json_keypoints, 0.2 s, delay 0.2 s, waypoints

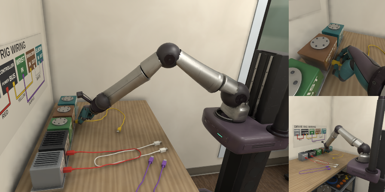R 745 -258 857, 55 0 -84, 1 -100 1, 4, tips 18 33 107, 18 59 109, 6 45 63, -10 41 57, -21 38 54. Base. Camera 651 678 1380, -24 -90 -37, -97 23 7
{"arm": {"points": [679.8, -257.1, 957.1, 745.1, -245.5, 856.4, 745.3, -269.5, 856.6], "thumb": [17.8, 33.1, 106.8], "index": [18.4, 59.2, 109.0], "middle": [6.4, 44.9, 63.0], "ring": [-10.0, 40.7, 57.3], "little": [-20.8, 37.7, 53.6]}, "base": [0.0, 0.0, 0.000]}

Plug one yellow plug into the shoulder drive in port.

{"arm": {"points": [690.5, -254.1, 956.9, 756.8, -244.0, 856.8, 755.9, -264.0, 856.2], "thumb": [20.6, 55.8, 91.7], "index": [23.6, 35.9, 92.0], "middle": [6.4, 43.9, 63.4], "ring": [-10.4, 41.1, 57.2], "little": [-20.1, 37.7, 54.0]}, "base": [-0.1, 0.1, 0.001]}
